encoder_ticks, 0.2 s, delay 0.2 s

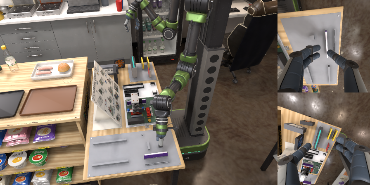R joints 27 -2 142 32 -109 148, 391 -315 345, 0 0 -100, -91 -41 0, 65, tips 0 -42 145, 12 40 146, -12 40 146. L joints 54 6 94 -16 -65 -151, 342 624 130, 2 -4 -100, 17 99 -3, 18, tips 0 18 146, 12 -17 147, -12 -17 146. Torso joints 767. Base. Camera 493 1291 1068, -6 -75 -65, -99 11 -4
2354,2027,3663,2411,807,3734,65,0,-42,145,12,40,146,-12,40,146,2668,2114,3115,1867,1313,328,18,0,18,146,12,-17,147,-12,-17,146,767,0,0,2048

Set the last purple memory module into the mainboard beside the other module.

2354,2027,3662,2411,808,3734,65,0,-42,145,12,41,147,-12,41,147,2680,2139,2977,1793,1367,457,18,0,18,146,12,-17,146,-12,-17,146,767,0,0,2048
